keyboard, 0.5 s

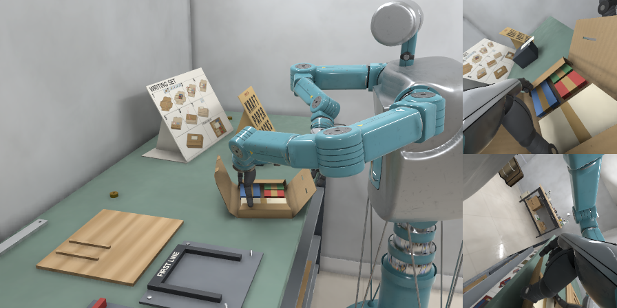R 237 500 1150, -30 93 -21, 4 -21 -98, 49, tips 15 3 124, 15 91 126, 6 44 74. L 41 562 1165, 0 100 0, 8 0 -100, 96, tips 15 36 106, 21 -130 107, 4 -131 108. Base. Camera 583, 0 35 94, 100 1 0

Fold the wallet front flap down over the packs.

R> a47 r12 s13 i1 j2
